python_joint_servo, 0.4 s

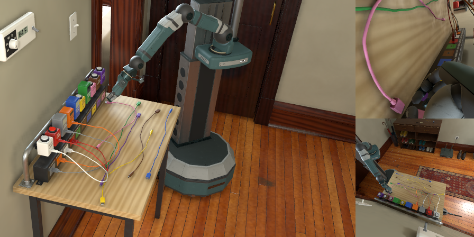R joints 84 56 81 -2 -57, 115 -715 30, -47 -39 -79, 75 -66 -12, 0, tips 18 36 106, 19 58 108, 7 43 75. Torso joints 629. Base. Camera 1899 -1476 1216, -69 47 -55, 49 86 11
arm.servo_j([1.466, 0.978, 1.408, -0.036, -1.001])
arm.gripper.move(0.000)
arm.move_thumb(0.018, 0.036, 0.106)
arm.move_index(0.019, 0.058, 0.108)
arm.move_middle(0.007, 0.043, 0.075)
torso.move(0.629)
base.move(0.000, 0.000, 0.000)

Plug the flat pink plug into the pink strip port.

arm.servo_j([1.463, 0.975, 1.416, -0.040, -1.001])
arm.gripper.move(0.012)
arm.move_thumb(0.017, 0.025, 0.107)
arm.move_index(0.017, 0.069, 0.108)
arm.move_middle(0.007, 0.043, 0.074)
